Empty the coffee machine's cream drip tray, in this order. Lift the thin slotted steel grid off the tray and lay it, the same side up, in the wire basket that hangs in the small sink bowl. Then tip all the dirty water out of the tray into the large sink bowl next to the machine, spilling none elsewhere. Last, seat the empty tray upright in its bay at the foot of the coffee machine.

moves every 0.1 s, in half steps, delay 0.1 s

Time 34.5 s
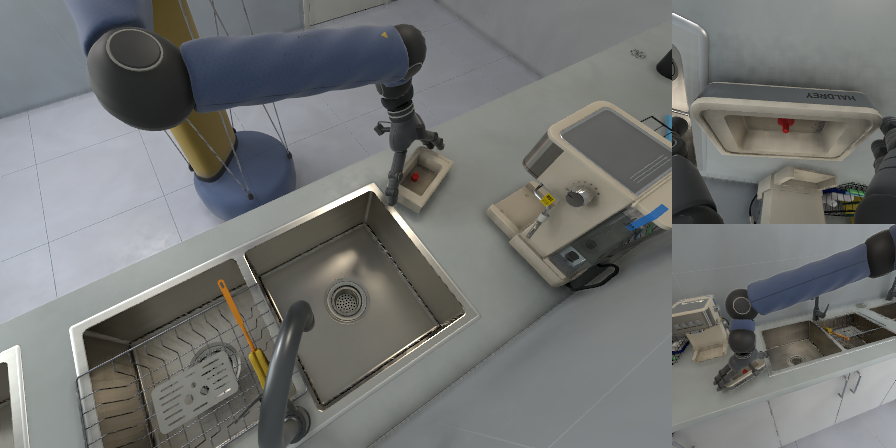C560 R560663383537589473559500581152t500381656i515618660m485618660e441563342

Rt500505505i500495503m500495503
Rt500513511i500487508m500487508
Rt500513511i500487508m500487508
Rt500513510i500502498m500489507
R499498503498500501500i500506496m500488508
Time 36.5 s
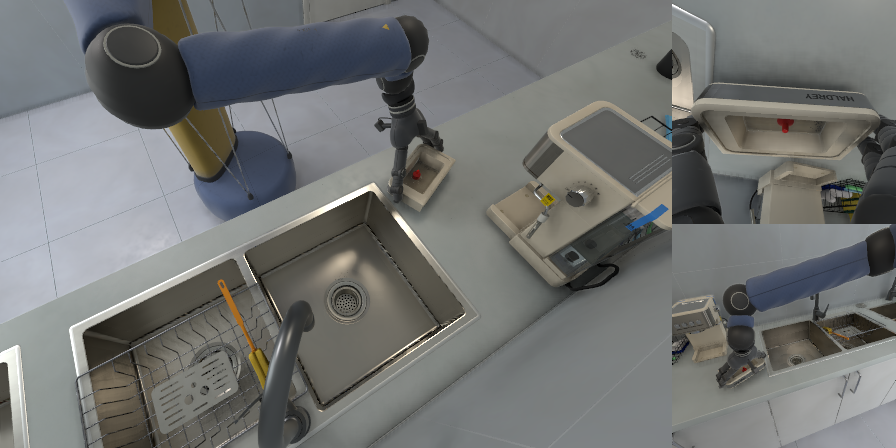C560 R560659383537589472559500581152t500396669i515608666m485605669e442561342

R499484503
R499490503
hold
hold
hold
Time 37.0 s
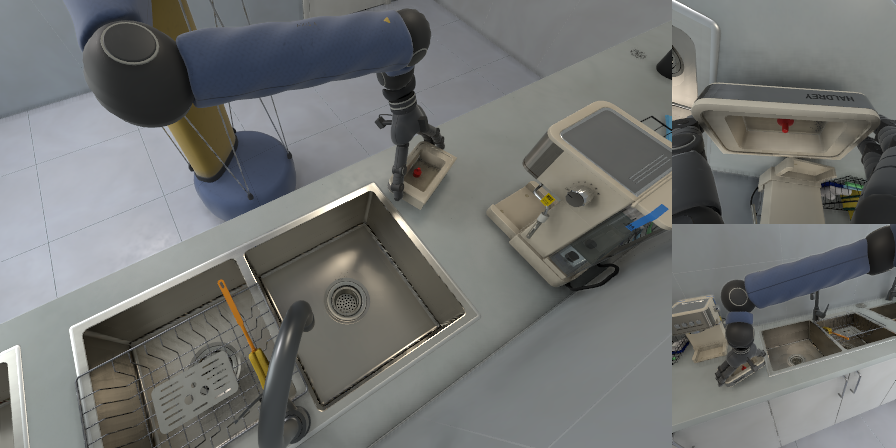C560 R560657383537589472559500581152t500396669i515608666m485605669e442560342

R498486501499502498500
R497476499498504496500
R495476493498510496500t500522509m500480508e501490497
R491484489497516499500e509492501
R488490481497524499500
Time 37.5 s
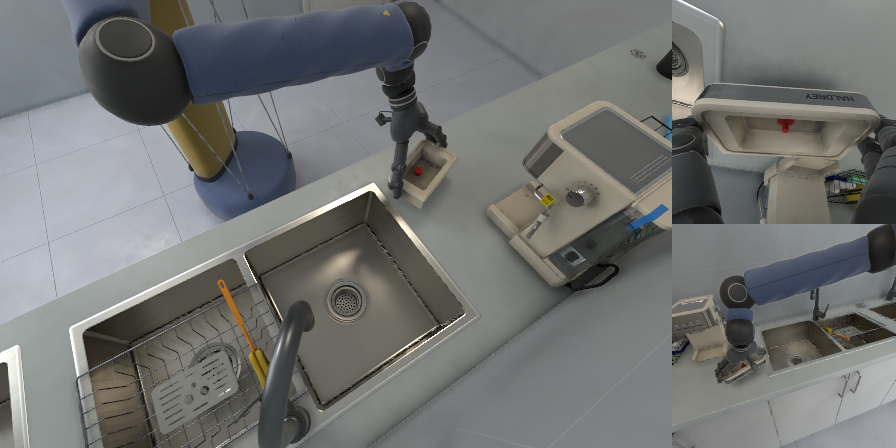C560 R559654381538588470563500578152t500397669i515608666m485604669e442559341

R486494477500530500500
R484496472500534500500e525488507
R483496470498536501500e535472507
R483496468498536501500i500486508m500479509e538466508
R481496469498538501500e538464508
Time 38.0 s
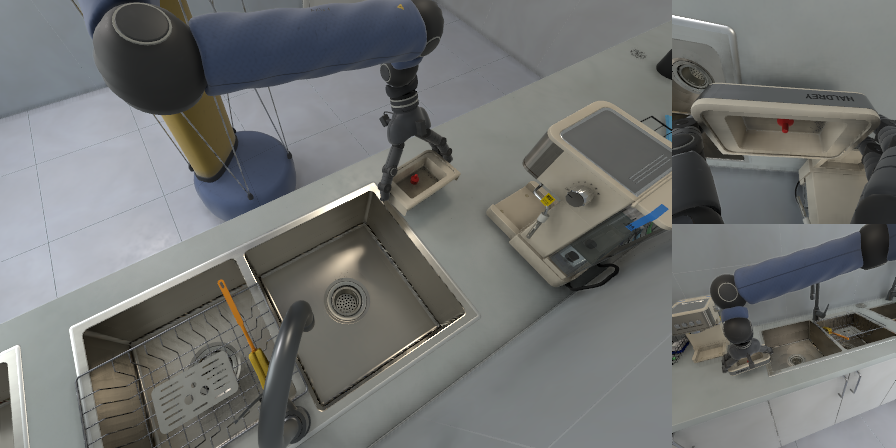C560 R555654374528587460582500557152t500397669i515608666m485604669e447556343

R482496466500538500500e537466511
R483496468501540502500e543450510
R483496468501538502500e548438513
R485494467498538501500e547436513
R483496464498538501500e543442515
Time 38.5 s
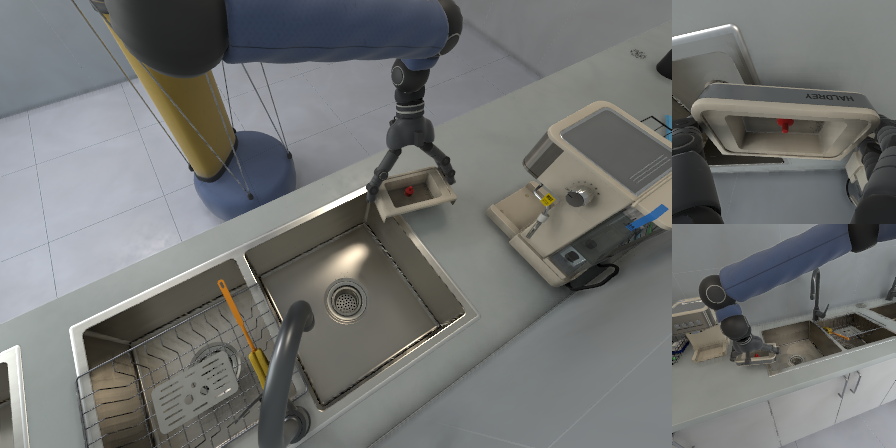C560 R551654364513588454597499526152t500397669i515608666m485604669e457544345

R481496464501538502500e539450516
R481496464501538502500e535460516
R483494464500540500500e530466516
R484496466500538500500e531470518
R484496466500538500500e532474519
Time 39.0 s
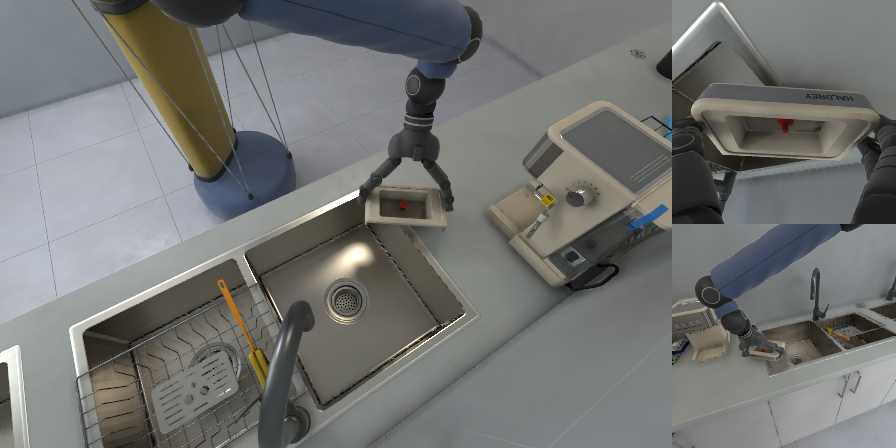C560 R546654354496588452600500491152t500397669i515608666m485604669e466531348

R483496464498538501500i500486507m500478509e526480517
R483494464498538501500e521484515
R483496464500538500500e521488515
R482494462500538500500e521490515
R482496462500538500500e519494514
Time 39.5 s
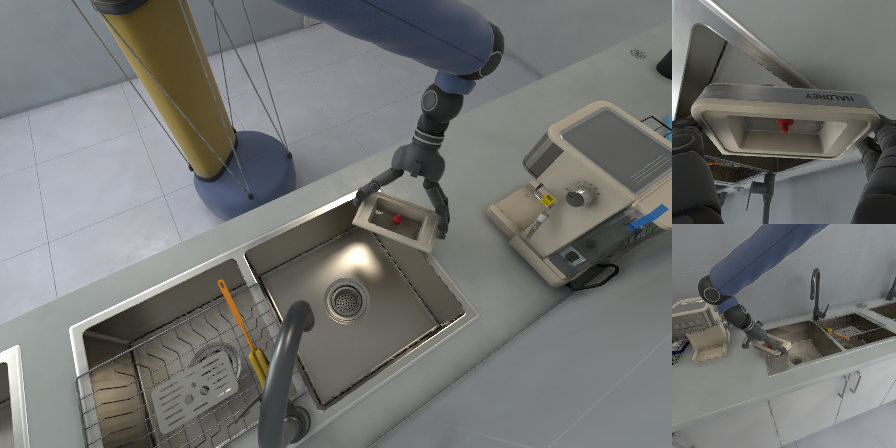C560 R542655344479588456590500457152t500397669i515608666m485604669e472524352

R480498463500538500500e519498514
R482496462500538500500e519502514
R484494461500536500500e517500515
R482496462500536500500t500521509i500487506m500477509e517504515
R482498462499536498500e519506514
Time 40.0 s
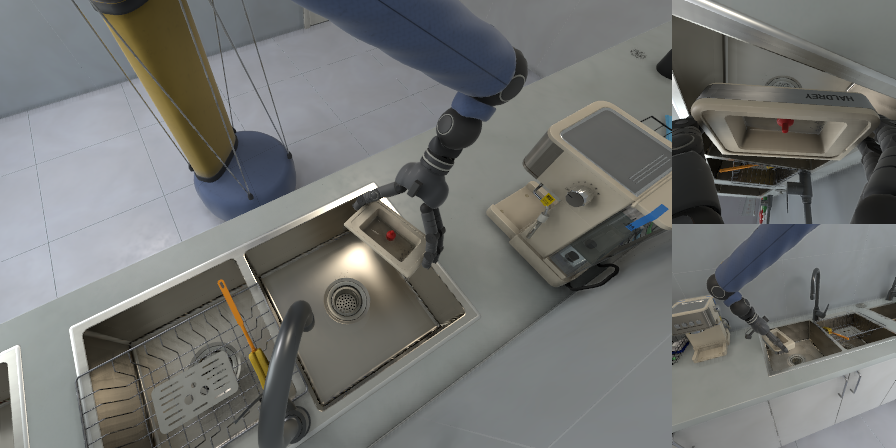C560 R537655334465588466571501429152t500397669i515608666m485604669e475522354

R482508466502534495500
R485514469506530489500
R487532479511520480500
R493542492517508472500
R494548500518500469500
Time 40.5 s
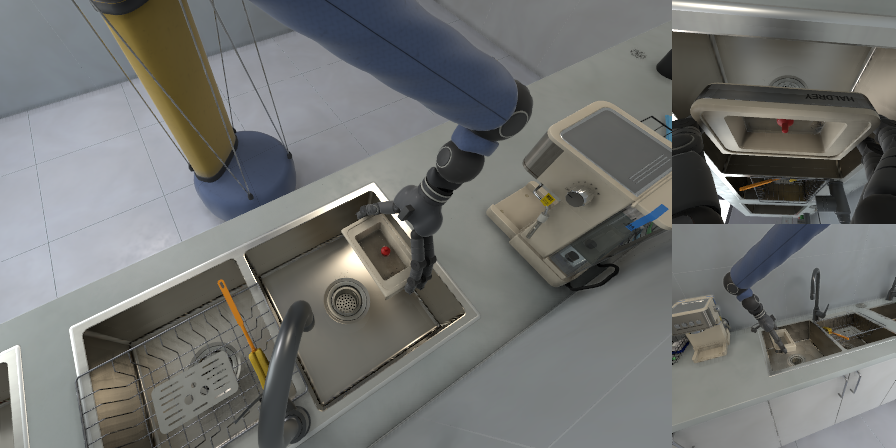C560 R534661326467592481551500414152t500397669i515607666m485604669e471524351

R496546502518500469500
R497544503518500469500e426524457
R496540502517500472500e427522463
R496532502514498475500e440522470
R496526502511498478500i500489506m500476509
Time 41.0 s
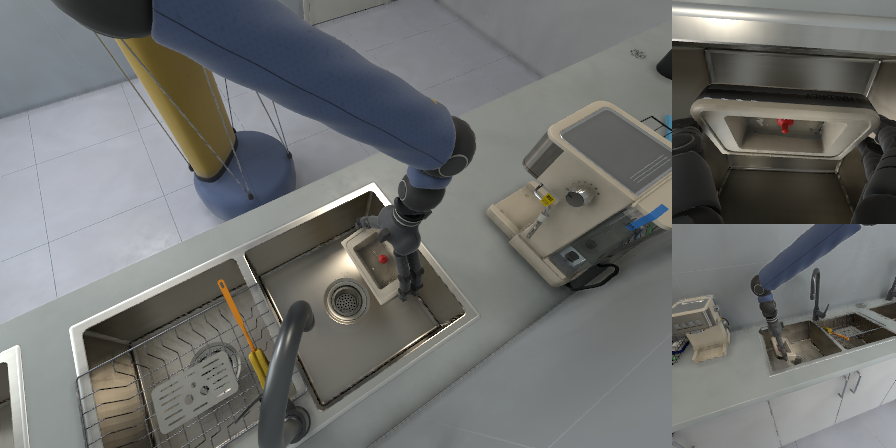C560 R534673326491599495550500414152t500397669i515607666m485604669e451529339

R496520502508500484500
R496510502506500489500
R499502503
hold
R500496504501500497500
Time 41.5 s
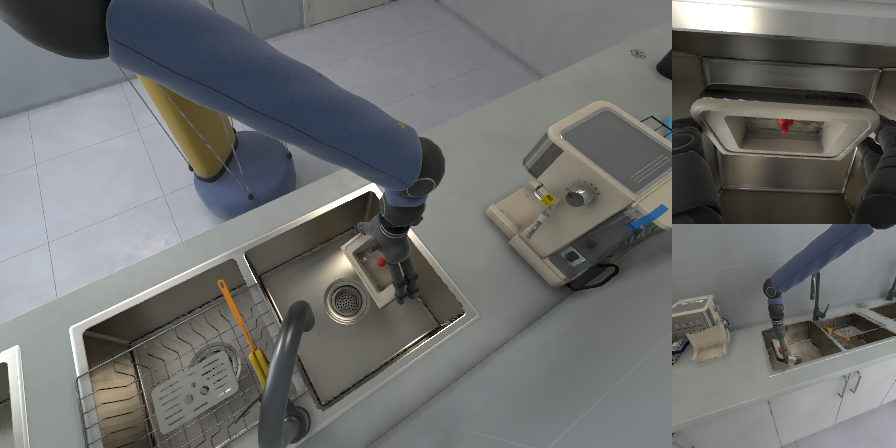C560 R533678326500600501551500414152t500397669i515608666m485604669e441531335

hold
hold
hold
hold
hold
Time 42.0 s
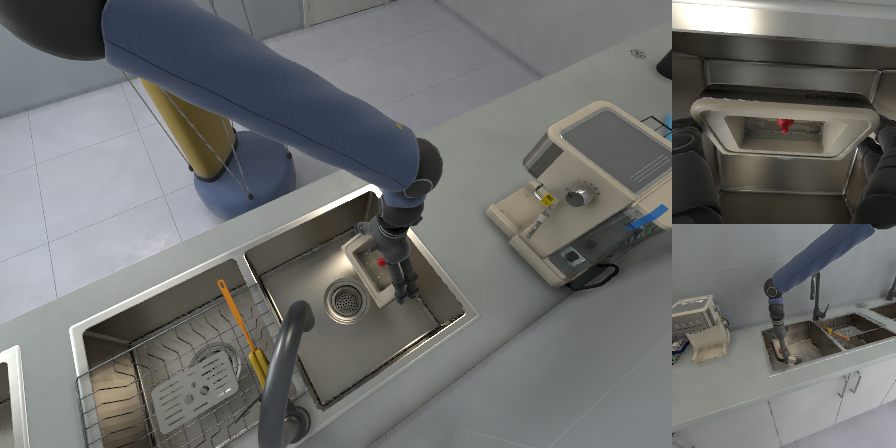C560 R533678326501600501550500414152t500397669i515608666m485604669e440532334

Rm500475510
hold
hold
R502496504
hold
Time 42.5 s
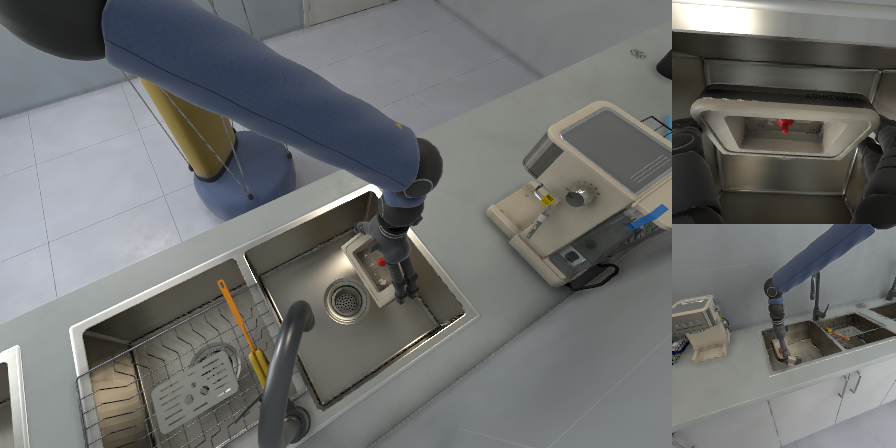C560 R533678326501600501551500414152t500397669i515608666m485604669e440532334

R499498503
R499506503500500496500
R499518503503500490500
R497530503506500483500
R497534503509500479500
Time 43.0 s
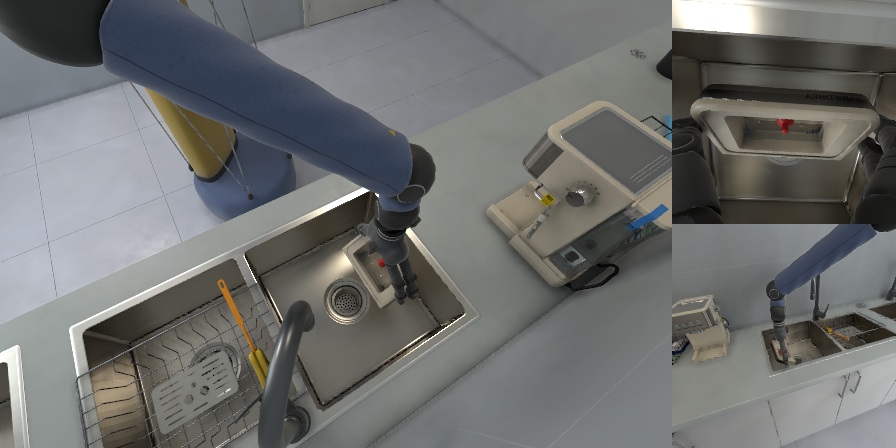C560 R534681327506600502551499414152t500397669i515608666m485604669e439533334

R499528503512500476500i500490505m500474510
R502518506512500478500
R502504504511500480500
R502492504510500481500e466508490
R499488503510500481500e461506490
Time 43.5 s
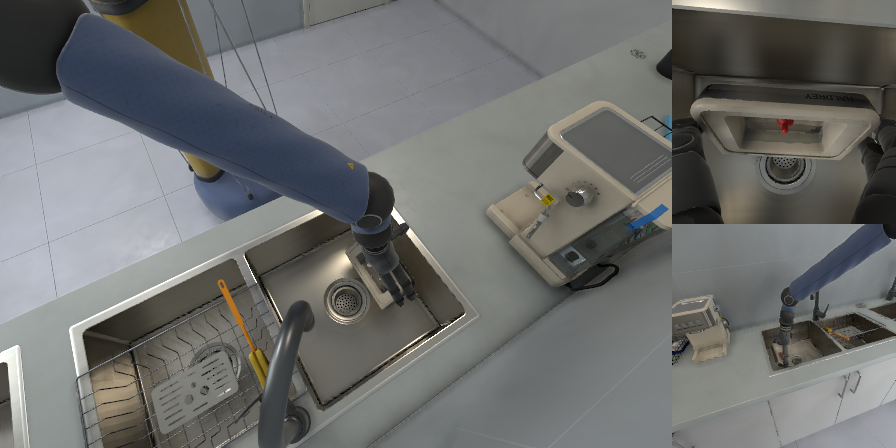C560 R535687327523597512550498414152t500397669i515608666m485604669e428538331

R502486504511500480500e462508492
R500488504511500480500e467512492
R502488504511500480500
R499490503510500481500
R501488502510500481500
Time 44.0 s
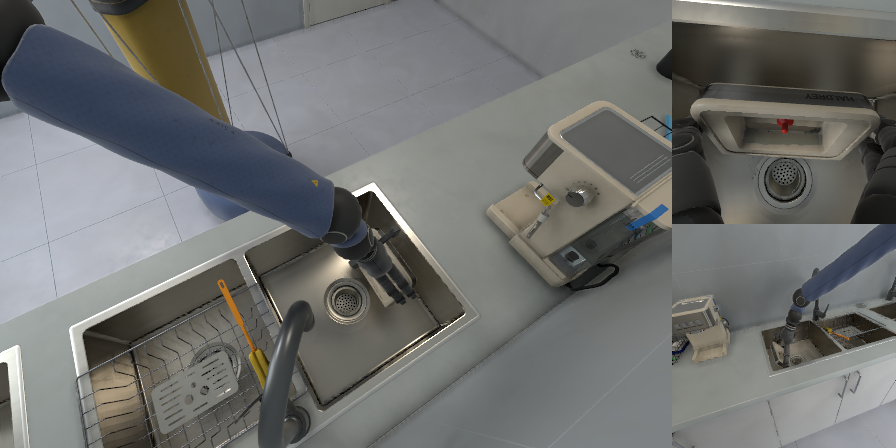C560 R536685328538590520550498414152t500397669i515607666m485604669e417539328

R499490503510500483500
R502490504512500482500
R500490504511500480500
R498490501510500481500
R496490502510500481500
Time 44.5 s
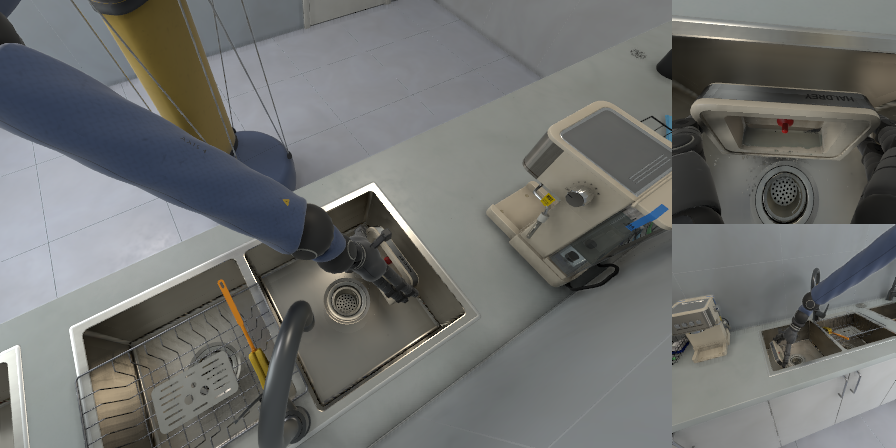C560 R537683328552581528550498413152t500397669i515607666m485604669e409542327

R499492503510500483500t500521509i500491505m500473511
R496492502510500483500
R496492502510500481500
R496494500510500481500
R496494500511500480500
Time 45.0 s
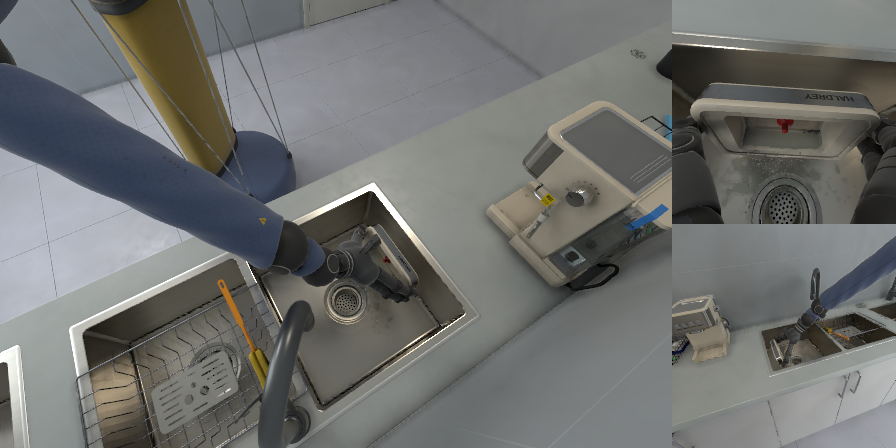C560 R537682329563569535550498413152t500397669i515608666m485604669e403545327

R496494502511500480500
R494494500510502483500
R496490502510502483500
R496488502510500481500
R496482502510500481500
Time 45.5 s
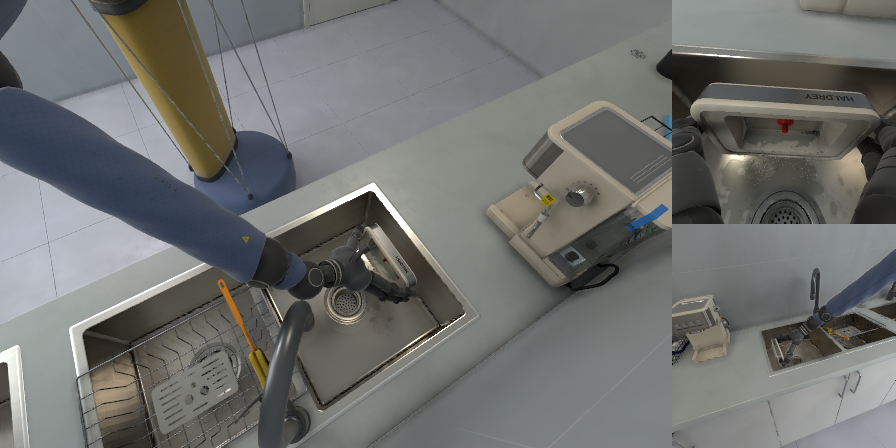C560 R537680328573555541549499413152t500397669i515608666m485604669e399551328

R496478500510500481500
R495470498511500480500e497526508
R491462499511500480500
R490444497512500478500
R488432496514500475500e469534508
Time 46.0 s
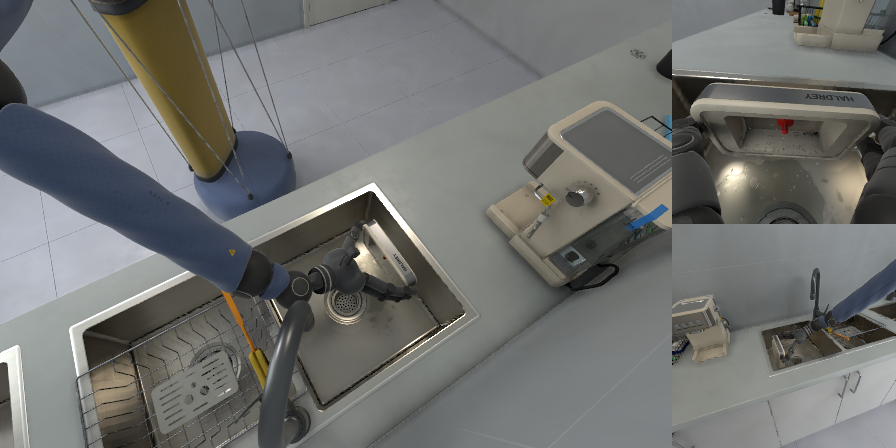C560 R536673328581538545549499413152t500397669i515608666m485604669e396555329

R485420495517500472500
R484416493517500472500t500520509i500492505m500472511
R487424495515500474500
R490438497512500478500
R491448499511500480500e486544514
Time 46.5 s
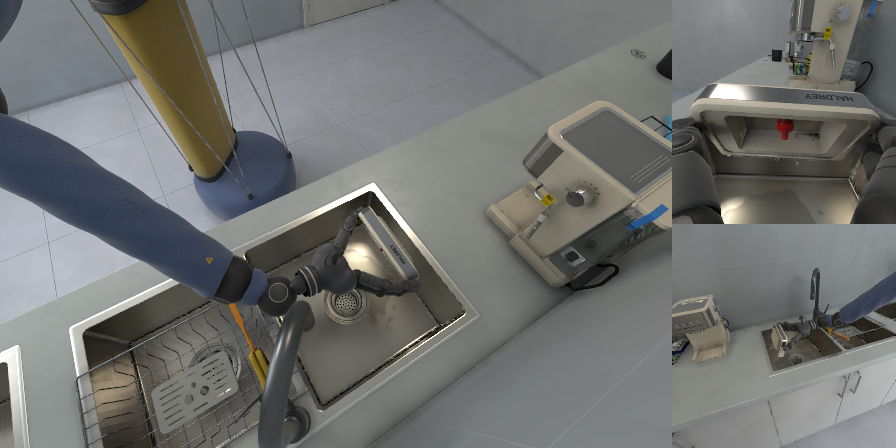C560 R533654326586514548549499413152t500396669i515608666m485604669e387559329

R493448499511500480500e475552519
R490448497511500480500e472560522
R490452497512500482500e476560525
R493462499509500485500e483554522
R496472500506500489500e490544519
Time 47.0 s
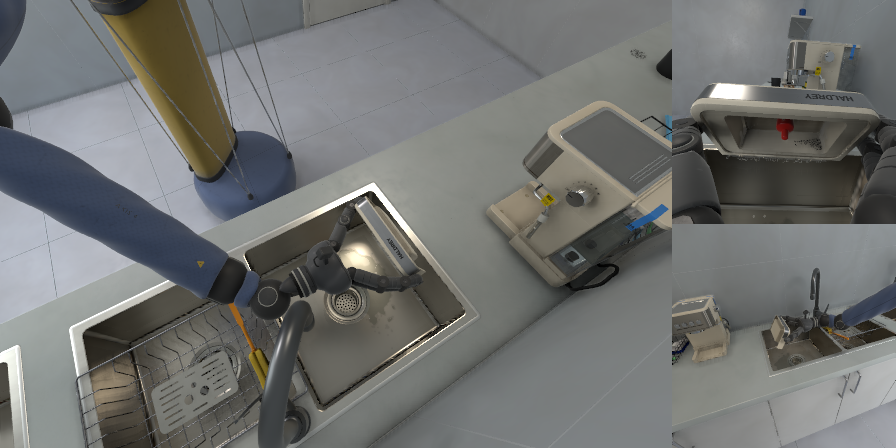C560 R531641325587496549549500413152t500396669i515608666m485604669e379567332

R498482501503500492500
R499490503
hold
hold
hold
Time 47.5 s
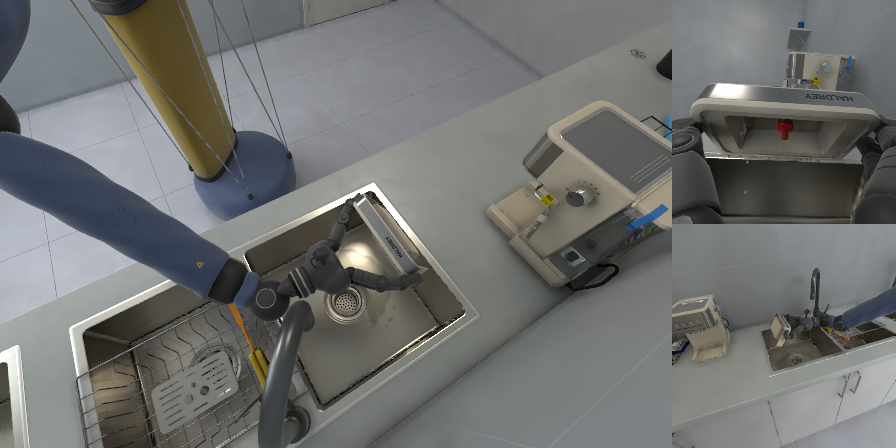C560 R530639324587491549549500413152t500396669i515608666m485604669e377572334

hold
Ri500492504m500471511
hold
hold
hold
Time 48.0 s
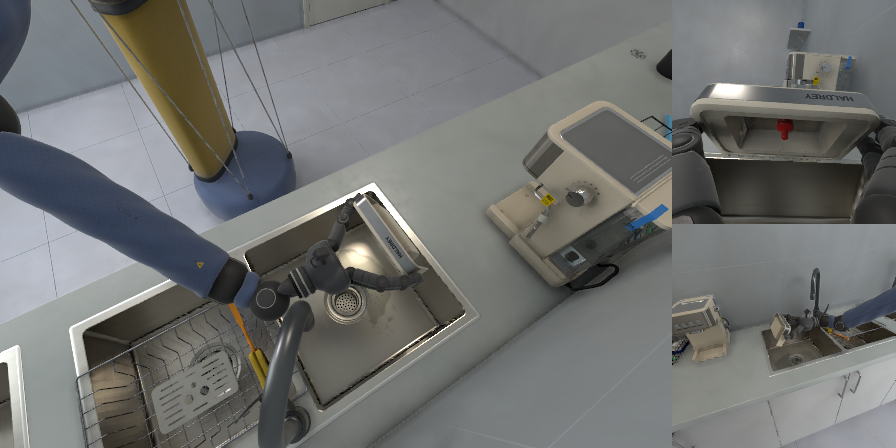C560 R530639324587491549549500413152t500396669i515608666m485604669e377572334

R502496506496502506500
R507496506493502514500
R510496509486500523500e494444479
R512500513482500531500e492430475
R514496514478500537500e496420474
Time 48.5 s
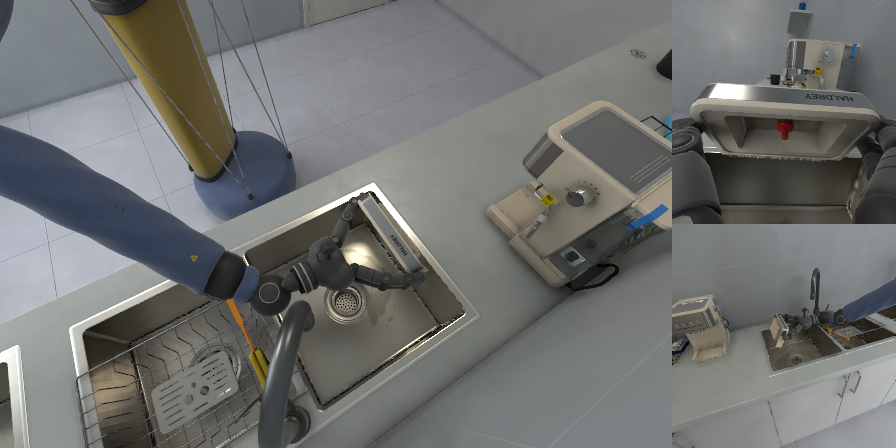C560 R532640325587504548548499413152t500396669i515608666m485604669e376564332

R516496513474500543500
R516492513473500545500
R513492512473498545500
R511494511472498548500
R506496509471500551500
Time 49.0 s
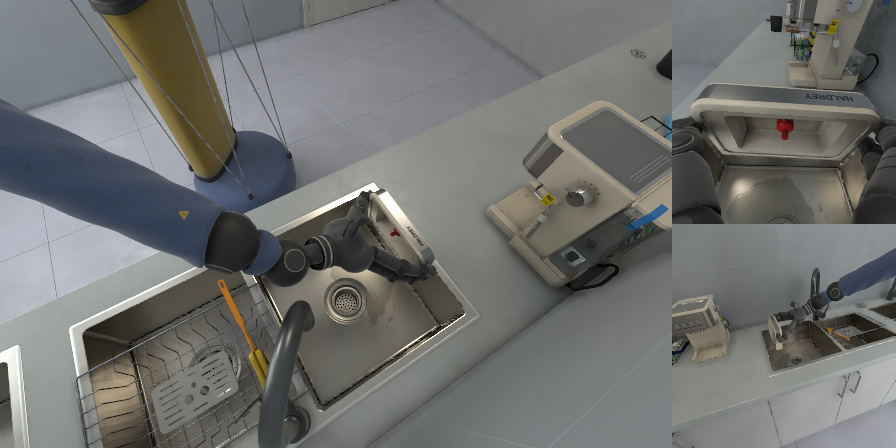C560 R537641328578545543549499413152t500396669i515608666m485604669e376544326

R503498507471500551500
R502502506471498551500
R502508504470498553500i500493504m500470511
R499510503468500554500
R496514502468500554500
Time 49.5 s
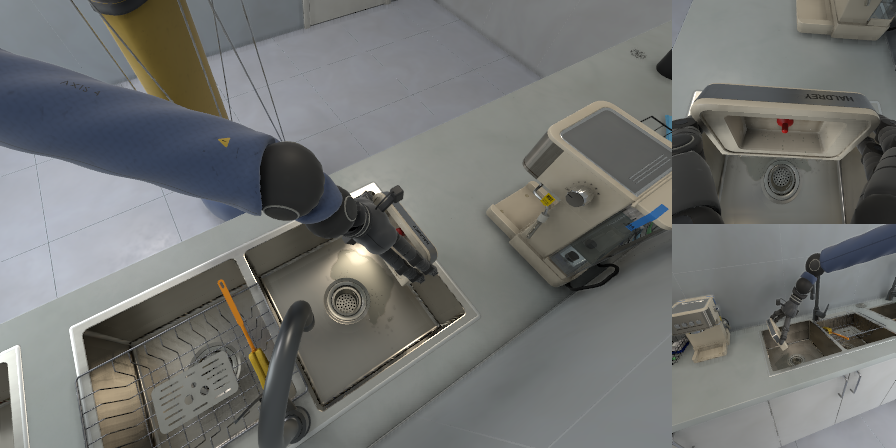C560 R536644328550583526550498413152t500396669i515608666m485604669e387540325

R494516502470500553500
R495520504471500555500
R497522503470500553500e656514533
R500522504472500548500
R502514506476500538500e625504537
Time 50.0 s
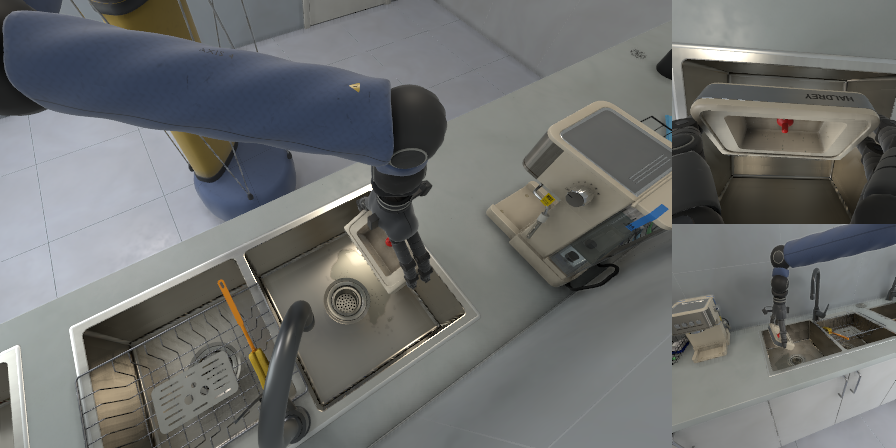C560 R534650327508600502551498414152t500396669i515608666m485604669e417544329

R501512508482500529500e608480532
R500510506486500525500e598458529
R502508506486502523500e600450533
R503508507485500526500e611448543
R503508507483498528500e622446556
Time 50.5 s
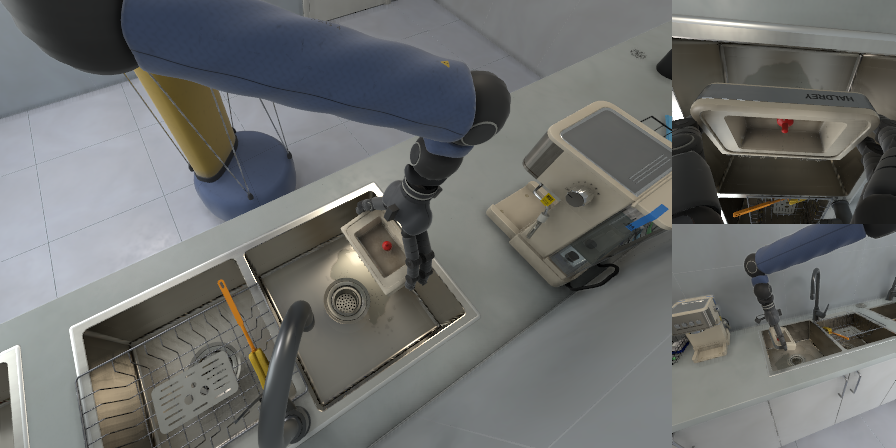C560 R533654327484598488551498414152t500396669i515608666m485604669e443537336

R505506507482498529500e635448570
R513500516481494527500e630458581
R532494545482476525500e627470589
R550490575484460519500e614478588
R563488597489448511500i500494503m500469511e585482571
